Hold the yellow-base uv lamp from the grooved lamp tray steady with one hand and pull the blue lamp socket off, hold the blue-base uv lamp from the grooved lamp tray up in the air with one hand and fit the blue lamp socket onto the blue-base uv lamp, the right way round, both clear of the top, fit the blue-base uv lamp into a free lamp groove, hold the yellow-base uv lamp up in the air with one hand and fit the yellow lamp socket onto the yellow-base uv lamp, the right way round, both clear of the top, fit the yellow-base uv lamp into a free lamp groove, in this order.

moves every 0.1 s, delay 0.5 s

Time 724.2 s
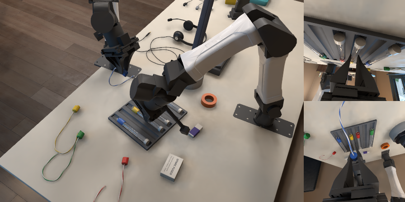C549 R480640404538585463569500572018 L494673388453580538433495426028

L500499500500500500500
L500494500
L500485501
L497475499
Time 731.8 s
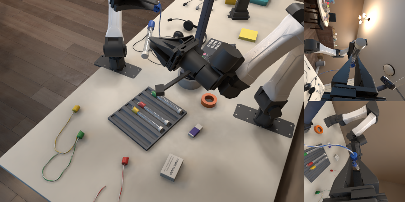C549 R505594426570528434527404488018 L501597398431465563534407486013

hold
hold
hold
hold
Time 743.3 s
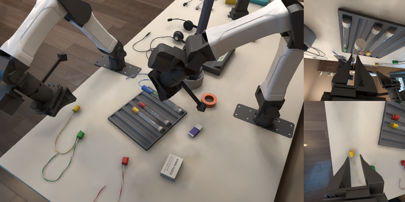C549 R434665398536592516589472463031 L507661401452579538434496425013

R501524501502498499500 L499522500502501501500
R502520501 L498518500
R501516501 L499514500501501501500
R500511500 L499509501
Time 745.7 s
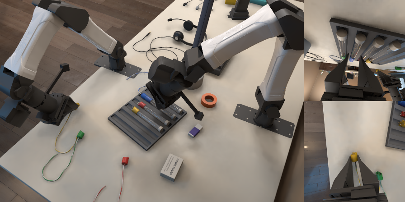C549 R434674398537591521589472464018 L506669401451577540433496426031

R495494491 L494499489
R499497496496501501500 L496499495500500499500
hold
hold
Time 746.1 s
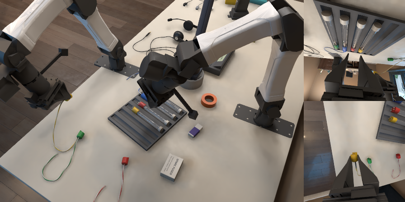C549 R431658394528596500590474465018 L498661393450577539434495425031

hold
L499504500
L500509501
L500516500
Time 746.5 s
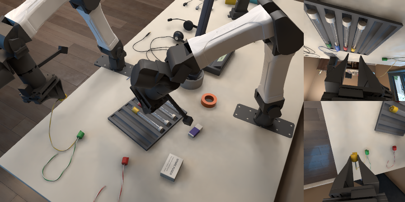C549 R429655390523597489591475466018 L495660387451579538434495425031

L501522500500501499500
L501525499
L501524499
L500520501
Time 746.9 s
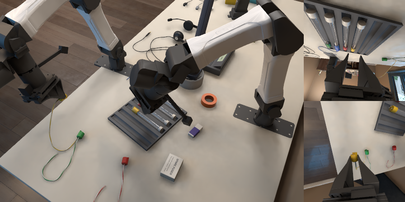C549 R429655390522597488591475466018 L495661388452579538434495425031

L500516500
L500511499
L501508500
hold
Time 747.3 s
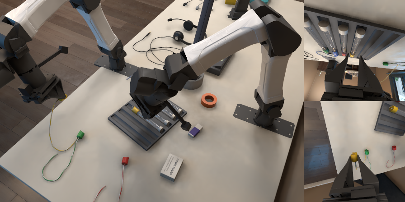C549 R429655390522597488591475466018 L495668387452579538433495426031

hold
hold
L501503500500500499469
hold
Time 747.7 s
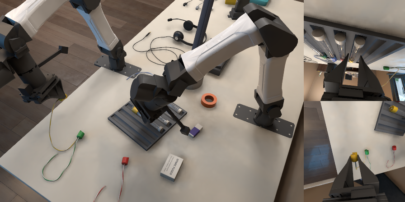C549 R429655390522597488591475466018 L494673387452579538433495426031

hold
hold
L500502500500500500500
hold
hold
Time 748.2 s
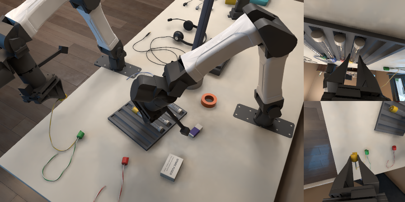C549 R429655390522597488591475466018 L494673388452579538433495426015

L500498499
L500493500
R500498499498501501500 L499483500
R500497499498503501500 L495473499501499502500
R500494498497508503500 L488465499503497505500
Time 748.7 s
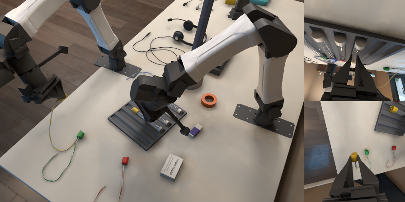C549 R429655390522597488591475466018 L494673388452579538433495426014

R501491496495514504500 L480463498505495508500
R501487495492522507500 L472467495508493510500
R502483493490527508500 L465471493511491511500
R501480493487532507500 L460473491514491511500
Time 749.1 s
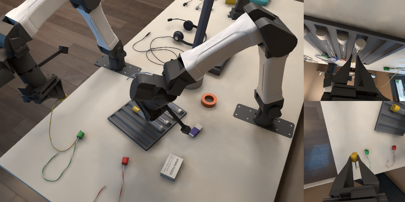C549 R429655390522597487591475466018 L495671387453580538433497426014

R502478492485533506500 L459475490514491511500
R506478491483533503500 L462477489514492510500
R506477492482533501500 L466479489514493509500
R507476492481532498500 L468480488514494508500
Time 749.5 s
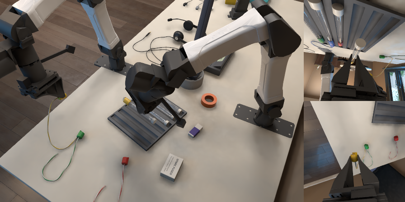C549 R429651389512597477584478450018 L487659386443572540439496421014

R508475493480530496500 L470482488514494508500
R508476494480527494500 L474484490513495507500
R507478495481523494500 L479486491511497506500
R505483496485517495500 L485489493508498505500
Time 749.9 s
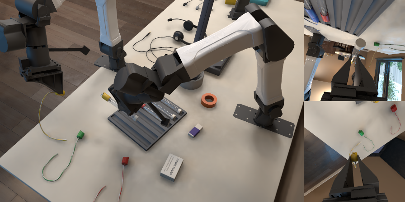C549 R431643386492590458558469424018 L473650382430556544449503414014

R504488498489512497500 L489492495506499504500
R503494499494507498500
hold
hold
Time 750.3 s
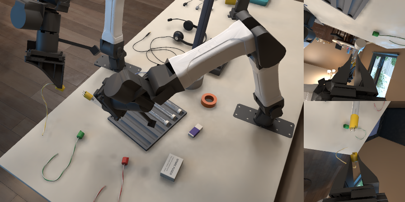C549 R434634383478579442524447419018 L463644378422542546455513412014

hold
hold
hold
hold
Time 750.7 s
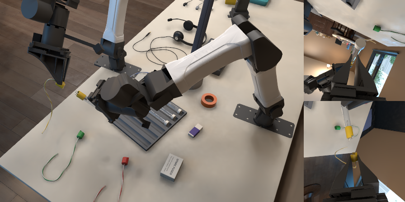C549 R435631383473572437511437423018 L460642376420536548456517412014

hold
hold
hold
hold
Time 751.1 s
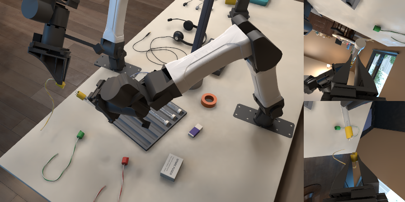C549 R435630383473572437510437423018 L460642376420536548456517412014

hold
hold
hold
hold
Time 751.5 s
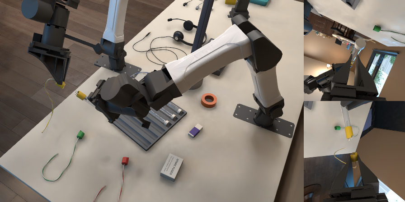C549 R435630383473572437510437423018 L460642376420536548456517412014

hold
hold
hold
R502500499498500501500
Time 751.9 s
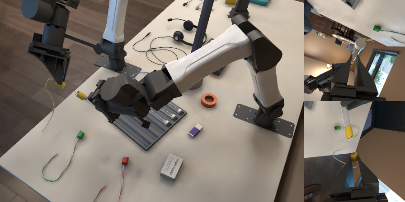C549 R435631383473572437510437423018 L460642376420536548456517412014

R505501499
R509503498497499501500
R512503497497499501500
R512504497497499501500
R510504497
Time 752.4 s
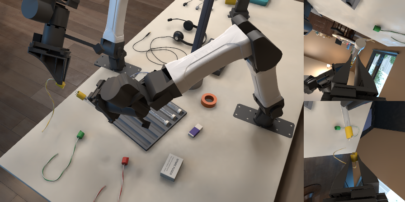C549 R435631383473572437510437423018 L460642376420536548456517412014

R507503497
R505502497
hold
R501500499
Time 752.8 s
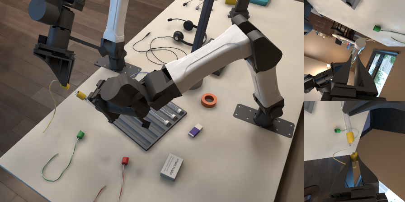C549 R438632382473570434512435425018 L460642376420536548456517412014

hold
hold
hold
hold
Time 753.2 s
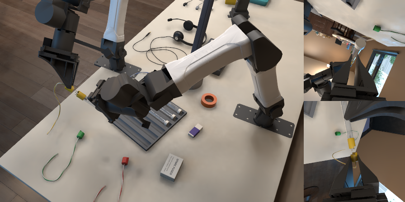C549 R441633381473570433512434426018 L460642376420536548456517412014

hold
hold
hold
hold
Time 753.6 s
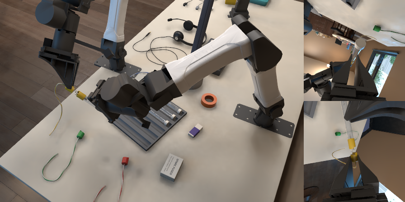C549 R441633381473570433512434426018 L460642376420536548456517412014

hold
hold
R501500499499500501500
R503501499 L498498499
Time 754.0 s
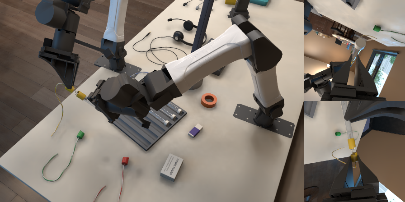C549 R441633381473570433512434426018 L460642376420536548456517412014

R504502499 L498497499
R506503499499500499500 L497495500501500502500
R509505499500498498500 L495490501500501504500
R511507501502497497500 L493484500499502507500
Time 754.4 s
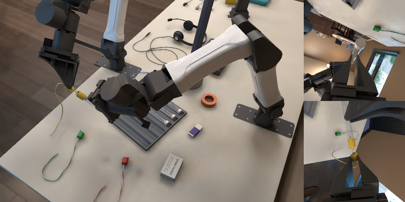C549 R441633381473570433512434426018 L460642376420536548456517412014

R514509501503495496500 L491480500498502509500
R516510502503495495500 L490477501498502510500
R516510502 L489476501498502511500
R516511502
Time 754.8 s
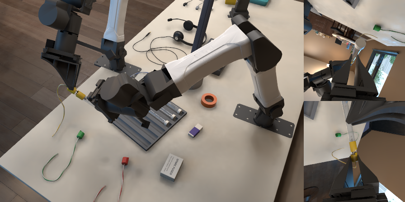C549 R443634381473569433512433426018 L459642377419535548456517412014

R516511502503494495500
hold
hold
hold
hold
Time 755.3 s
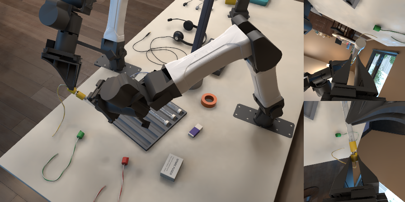C549 R443634381473569433512433426018 L459642377420535548455517412014

R513509503503495495500 L490478502498502510500
R509506503 L492481501498502508500
R502502502502497497500 L494486501499501506500
R495497502501499499500 L496492500500501504500
